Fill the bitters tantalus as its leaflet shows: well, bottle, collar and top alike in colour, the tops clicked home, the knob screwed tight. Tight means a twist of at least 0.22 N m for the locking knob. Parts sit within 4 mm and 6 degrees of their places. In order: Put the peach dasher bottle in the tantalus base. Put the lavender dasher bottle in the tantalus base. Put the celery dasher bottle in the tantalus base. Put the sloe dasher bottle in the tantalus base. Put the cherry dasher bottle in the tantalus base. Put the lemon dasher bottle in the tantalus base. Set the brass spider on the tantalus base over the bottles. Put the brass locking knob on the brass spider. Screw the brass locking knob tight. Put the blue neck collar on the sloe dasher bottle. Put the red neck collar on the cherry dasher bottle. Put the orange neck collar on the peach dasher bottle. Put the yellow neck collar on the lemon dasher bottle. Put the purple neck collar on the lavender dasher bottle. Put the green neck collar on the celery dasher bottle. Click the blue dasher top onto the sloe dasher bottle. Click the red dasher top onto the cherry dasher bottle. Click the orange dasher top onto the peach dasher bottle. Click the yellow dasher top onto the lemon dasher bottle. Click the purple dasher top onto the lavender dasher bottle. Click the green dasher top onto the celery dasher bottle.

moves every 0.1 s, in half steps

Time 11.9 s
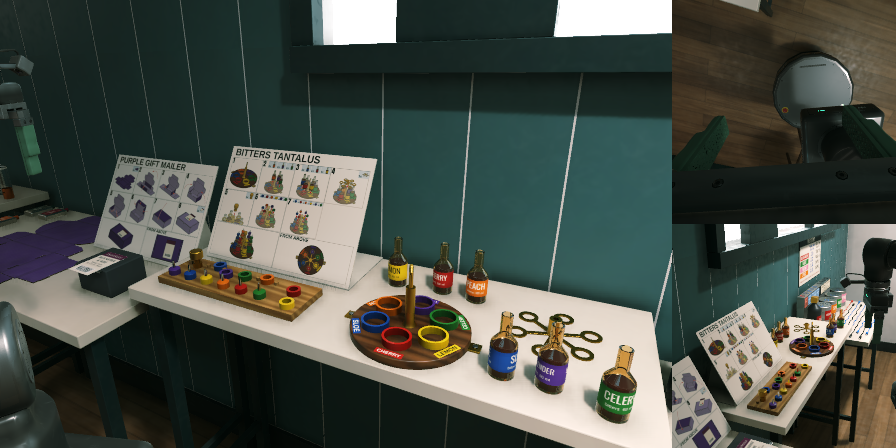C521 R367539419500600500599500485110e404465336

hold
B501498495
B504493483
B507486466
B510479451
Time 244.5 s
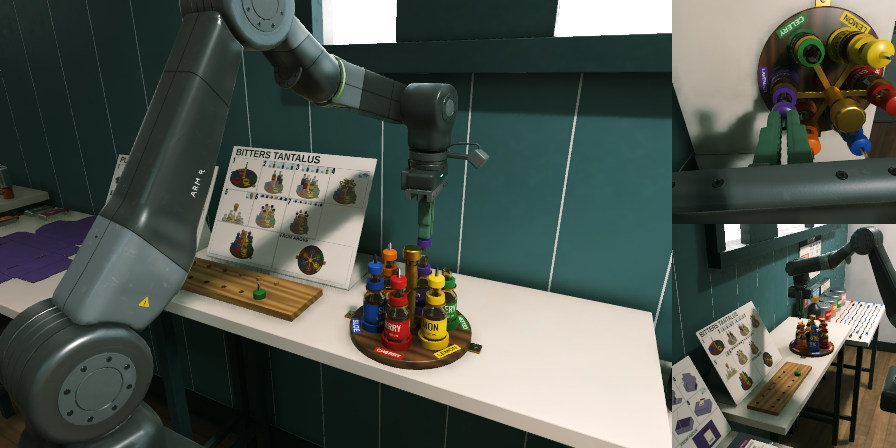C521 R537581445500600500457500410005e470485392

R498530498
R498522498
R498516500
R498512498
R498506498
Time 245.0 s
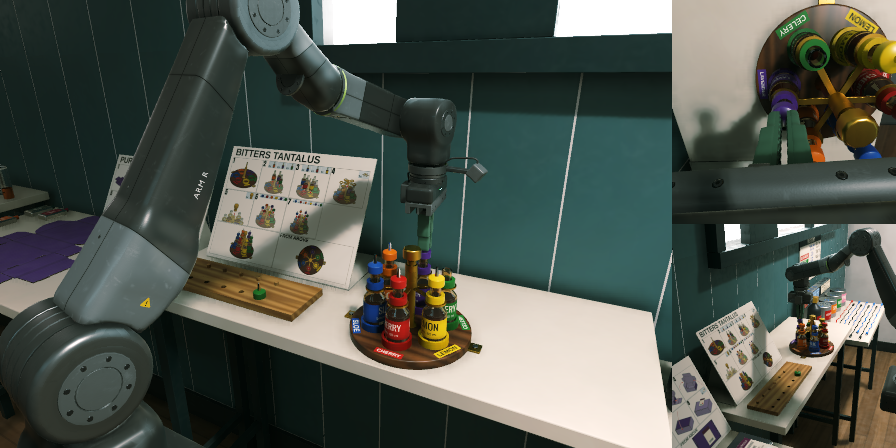C521 R537586445500600500457500410005e471486394

hold
hold
R498514498
R498522498
R498528498
R498534498
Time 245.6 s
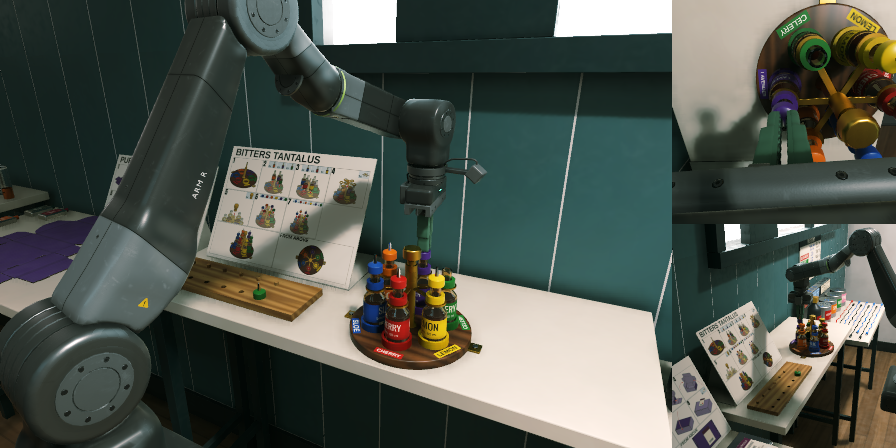C521 R537586445501600501457501410005e471487394

hold
R498532498
R498518498
R498502498
R498496498
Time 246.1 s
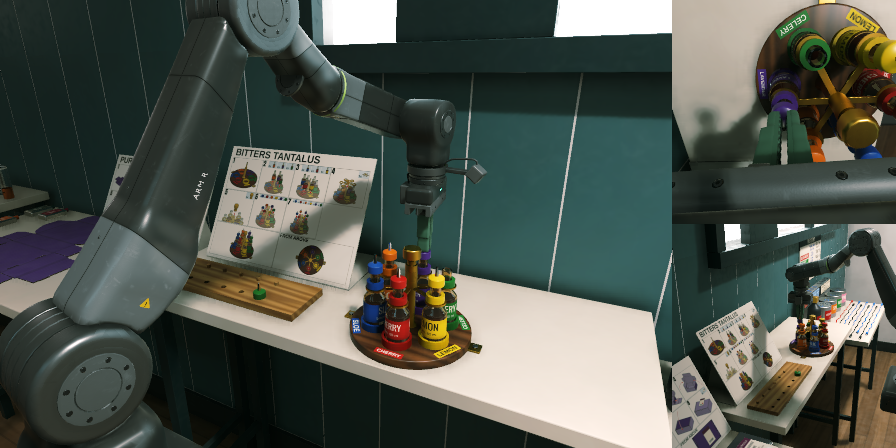C521 R537586445500600500457500410005e471487394

R498494498
R498496498
R498500498
R498502498
hold
hold
R498500498500500500515
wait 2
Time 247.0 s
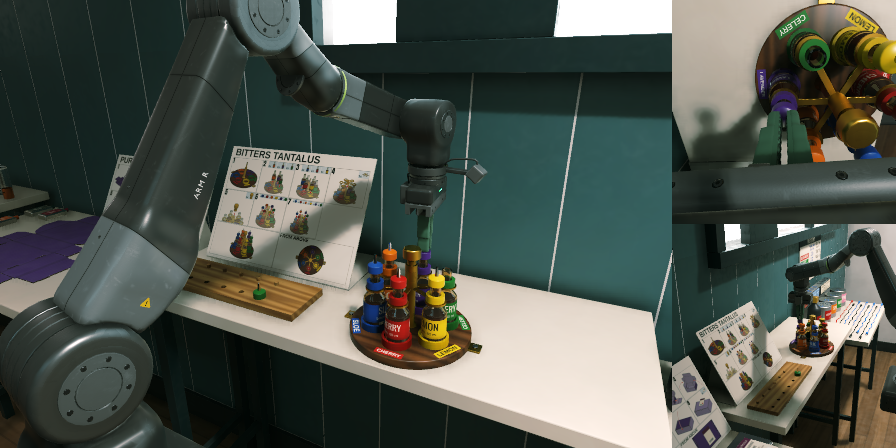C521 R537586445500600500457500410005e471486394

hold
hold
hold
R496486500
R490464501
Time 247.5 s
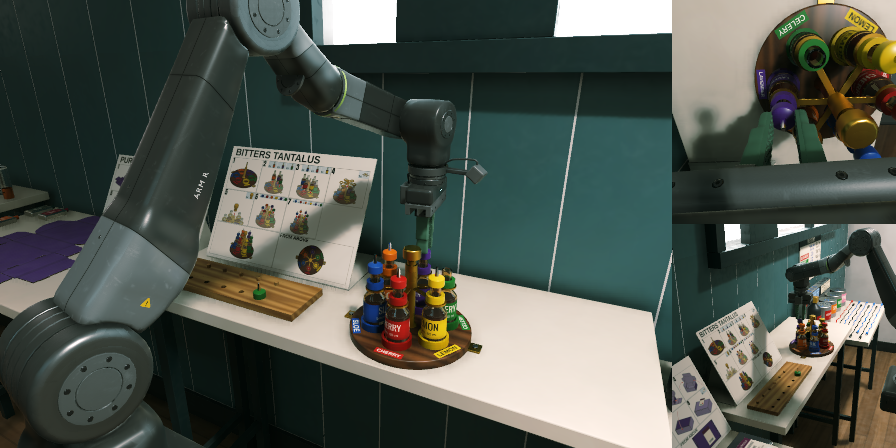C521 R537586445500600500457500410020e471486394

R468450506
R431454511
R403472515
R393492517
R392512519
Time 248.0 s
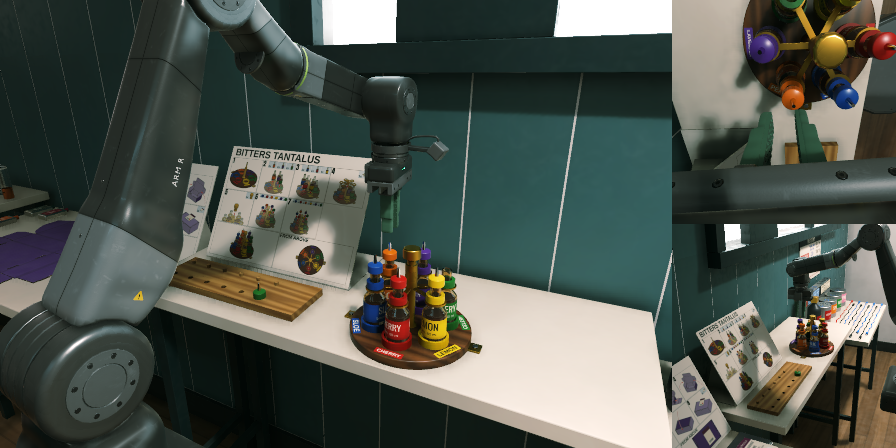C521 R518577448500600500457500410020e458479389

R394524519
R395528517
R395530517
R397532517
R397532517
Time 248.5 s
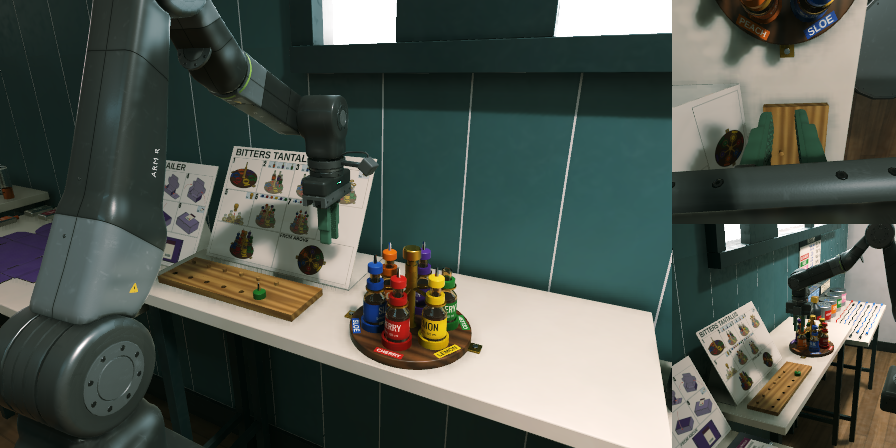C521 R490585453501600500457500410020e446476389

R397532515
R399534515
R401538515
R407542516
R423544511
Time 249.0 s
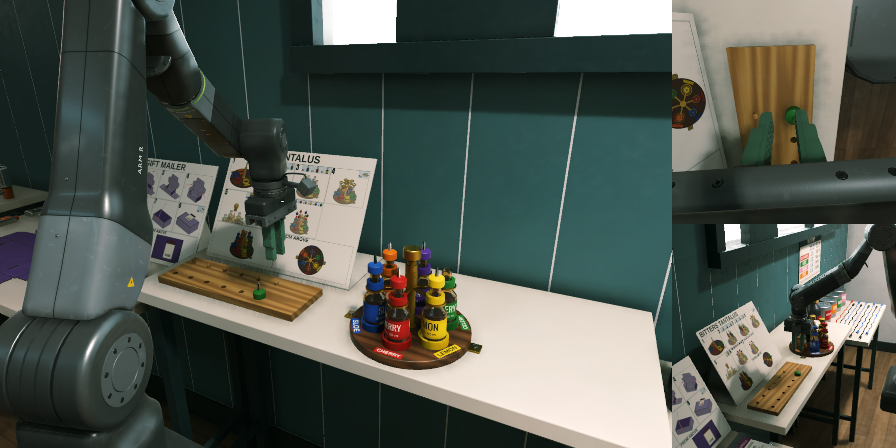C521 R465594458501600500457500410020e436476393

R447544506
R470534504
R488522501
R498510498
hold
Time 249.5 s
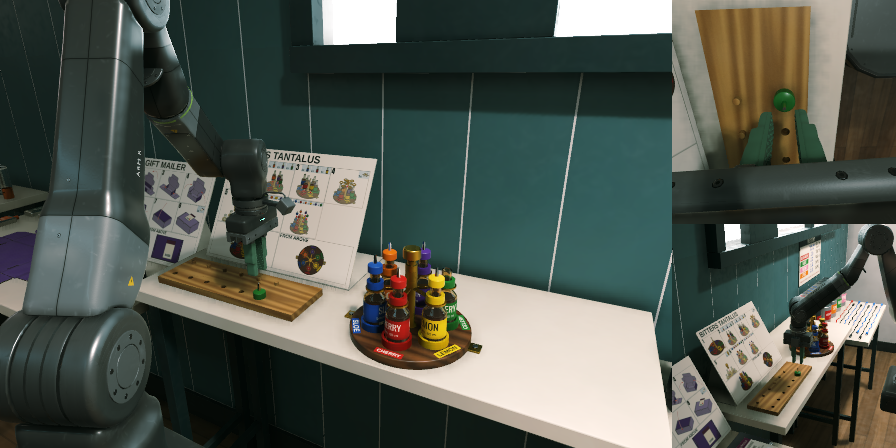C521 R455604459500600500457500410020e433479398

hold
R500516498
R500532498
R500540498
R500538498
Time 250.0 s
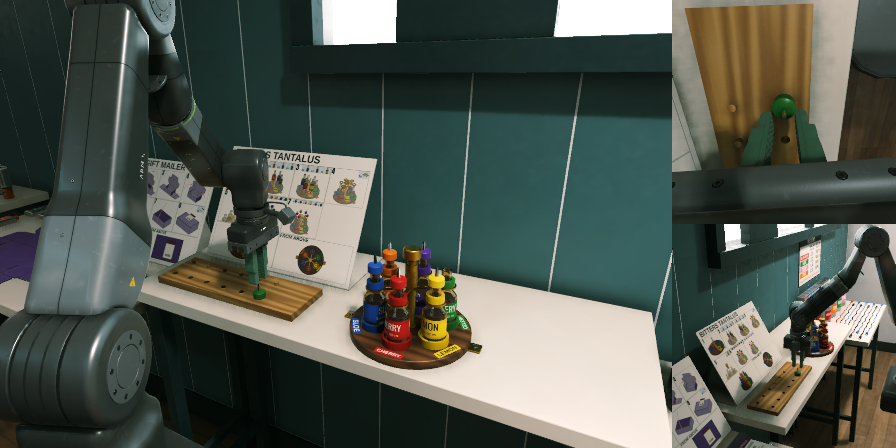C521 R455610459500600500457500410020e433481402

R500530498
R500518498
hold
R500500496
R500500496500500500480
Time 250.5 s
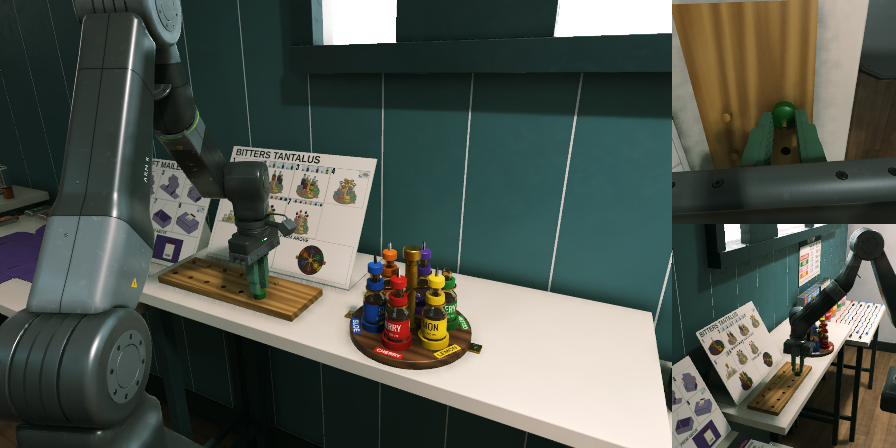C521 R455614459500600500457500410020e434483405

hold
hold
hold
hold
hold
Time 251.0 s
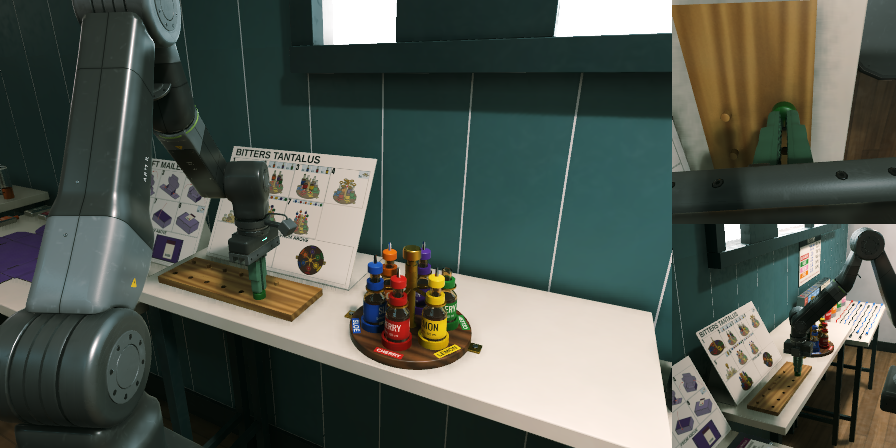C521 R455614459500600500457500410005e434483405

R500498498
R502478498
R510456495
R535438486
R559432480
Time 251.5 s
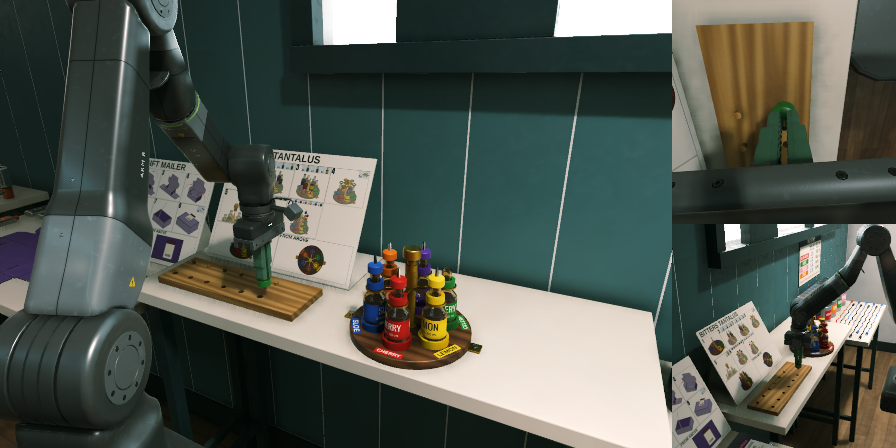C521 R460604458500600500457500410005e435480400

R576434477
R584442474500500500500
R586446472
R588448472
R588450472
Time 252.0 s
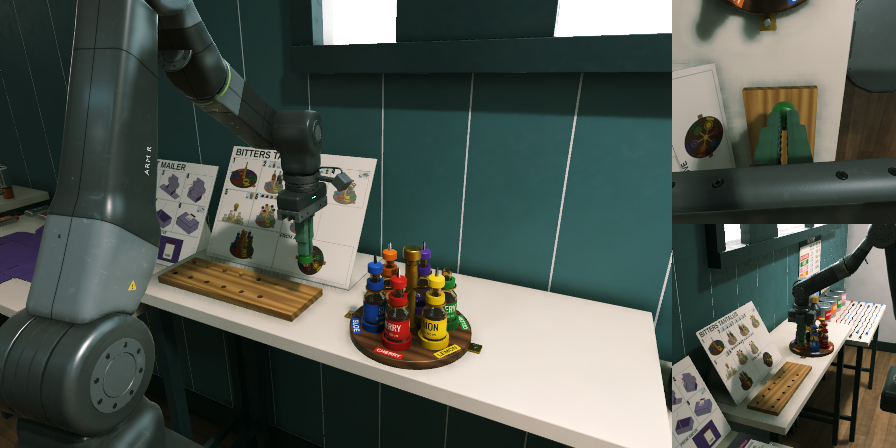C521 R481590452500600500457500410005e443475389

R588450472
R588452472
R588452472
R588452472
R588452472
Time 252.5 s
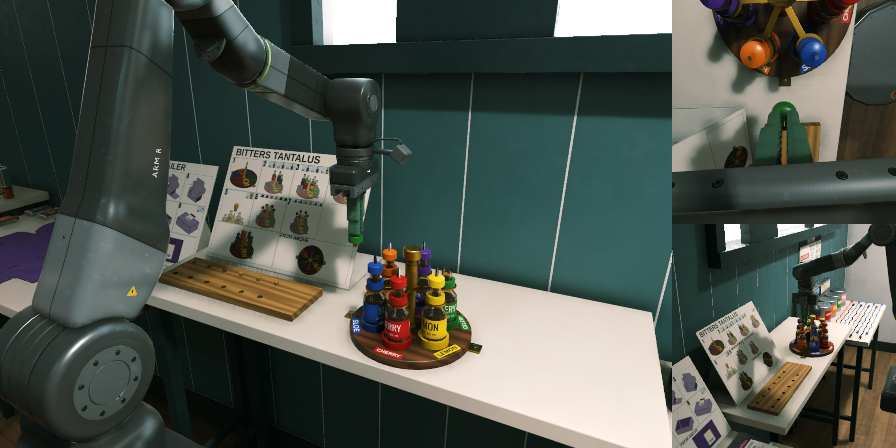C521 R508576444500600500457500410005e451474384

R590456472
R590460472
R592468470
R594478468
R591494466
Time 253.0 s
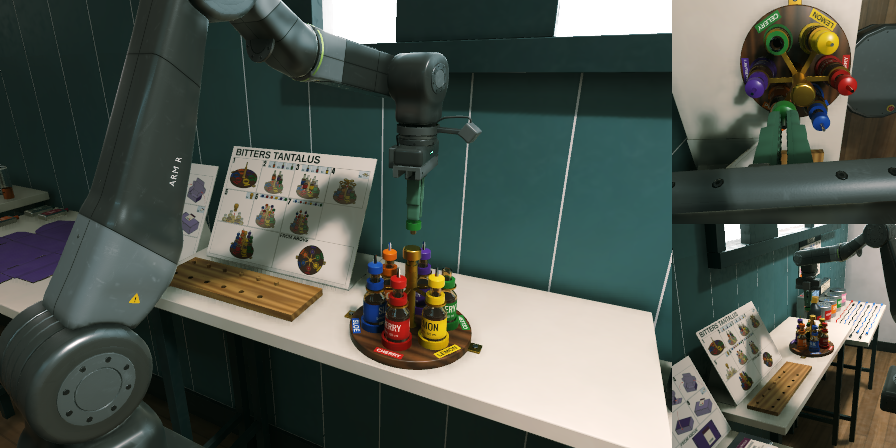C521 R533568436499600500457500410005e462478383

R580508467
R560522474
R537528482
R515522491
R502514496
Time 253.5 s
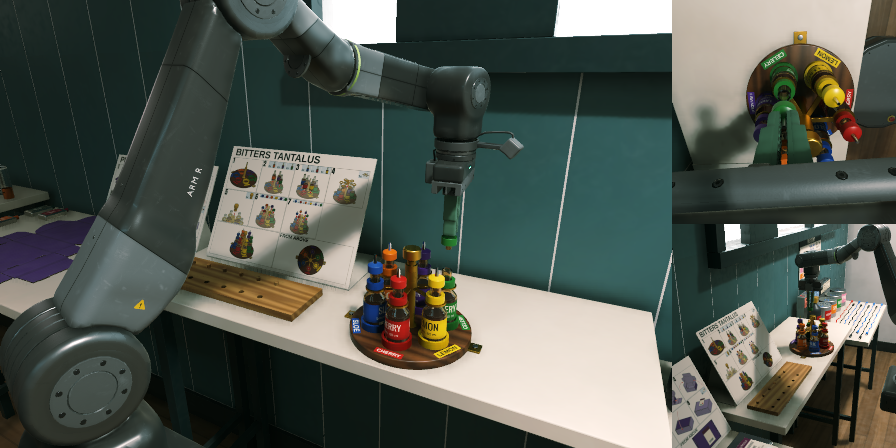C521 R545573431500600500457500410005e472482385

hold
hold
R498498500
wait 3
R496498500
R494498500
R494498500
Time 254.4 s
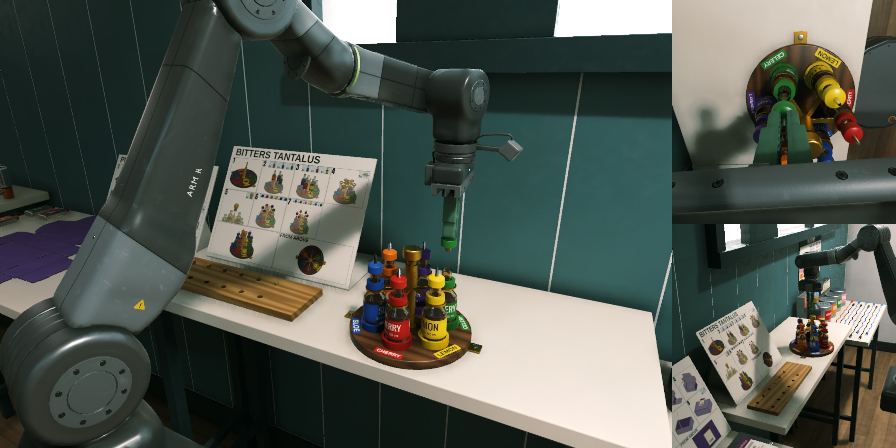C521 R545574431500600500457500410005e472482385

hold
hold
R498516500
R498534500
R498540500
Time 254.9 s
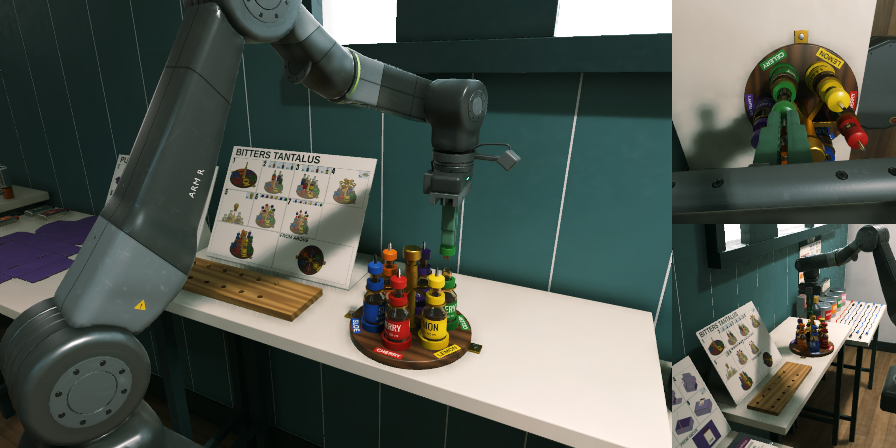C521 R545579431500600500457500410005e472483386

R498538498
R498530498
R498522498
R498516498
R498512500
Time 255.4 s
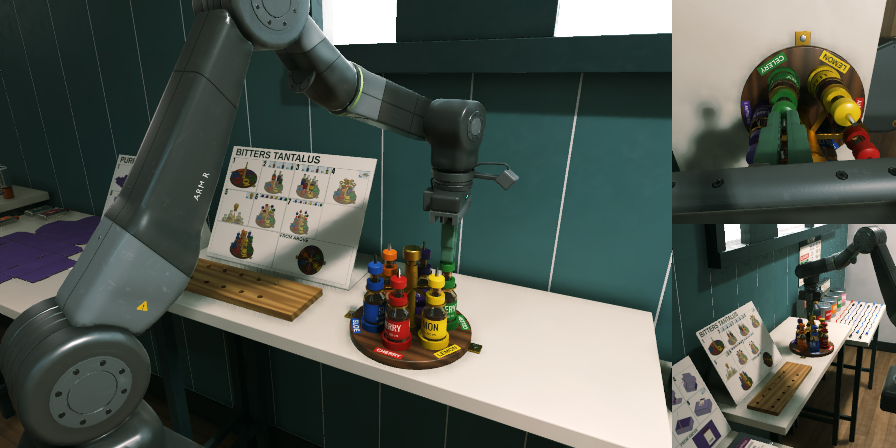C521 R545585431500600500457500410005e474485388

R496508500
hold
hold
R496518500
R496528500
R496534500
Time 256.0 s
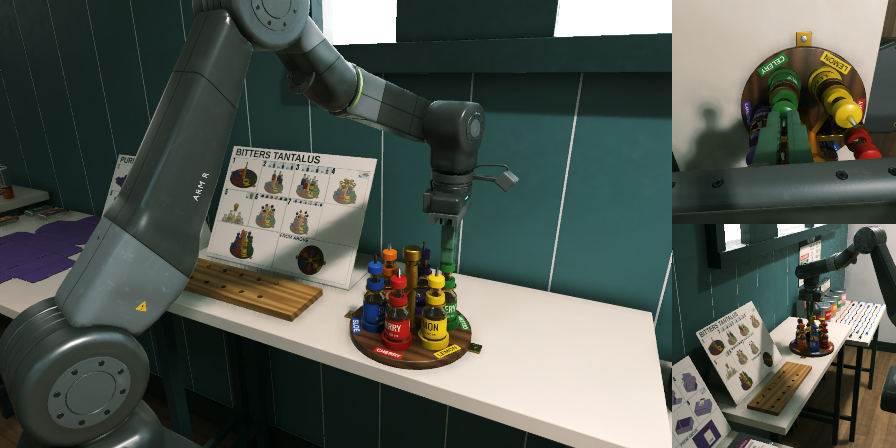C521 R545586431501600501457501410006e475485388

R496534500
hold
R496532500
R496518500
R496502500
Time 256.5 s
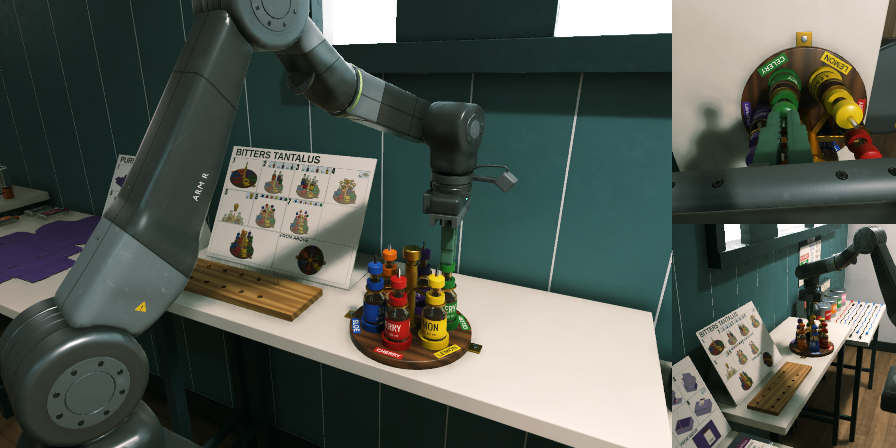C521 R545586431501600500457501410006e475485388

R496496500
R496494500
R496498498
R498502498
hold
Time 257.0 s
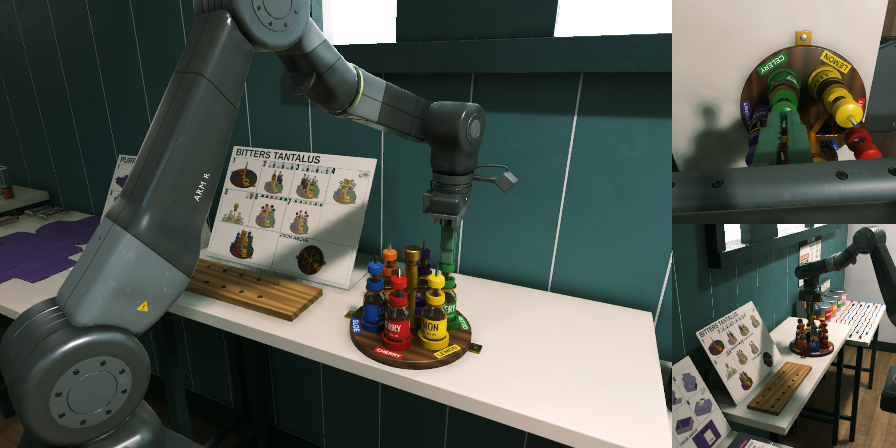C521 R545586431500600500457500410006e475485388

hold
R498502498500500500514
hold
hold
hold
R496488498
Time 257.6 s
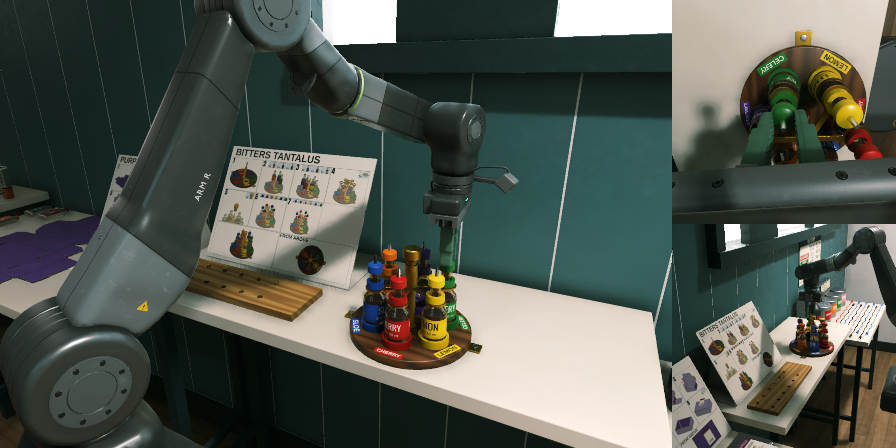C521 R545587431500600500457500410020e475485388

R496468498
R488444493500500500540
R475426482500500500540
R468418474500500500530
R466420470
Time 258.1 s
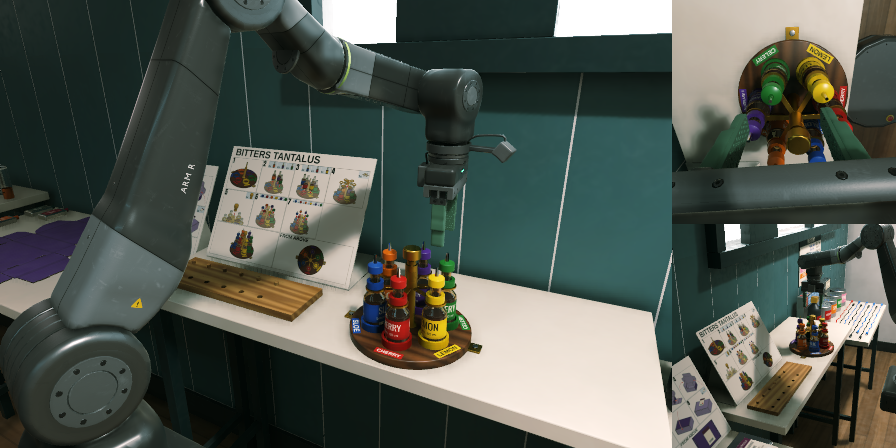C521 R541572428500600500457500410070e468479382

R470434474
R475450480
R483466487
R490480493
R494490496
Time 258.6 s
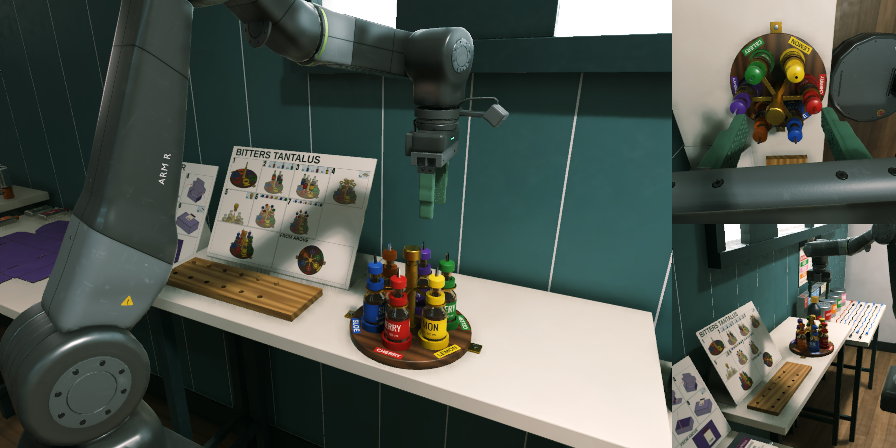C521 R536560423500600500457500410070e461474376

hold
hold
hold
hold
hold
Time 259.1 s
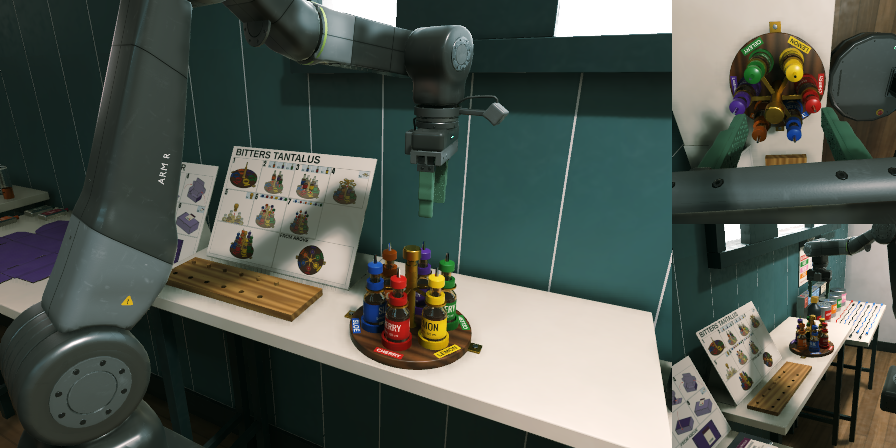C521 R535559423499600500457500410070e461474375

hold
hold
hold
hold
hold
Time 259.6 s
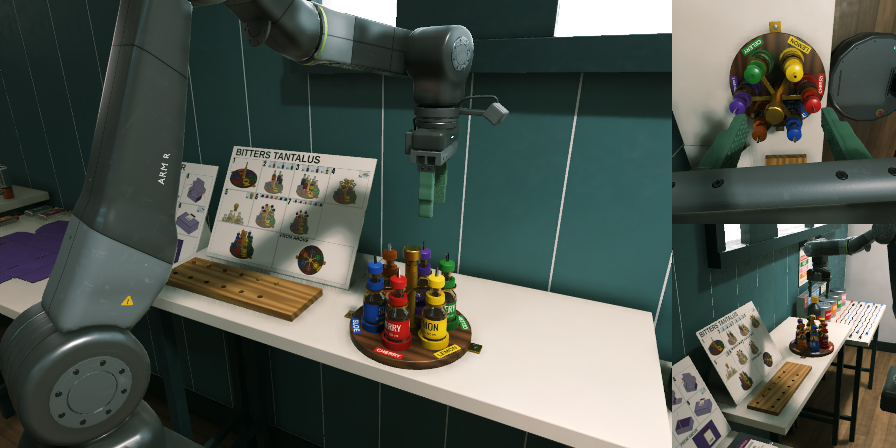C521 R535559423499600500457500410070e461474375

done
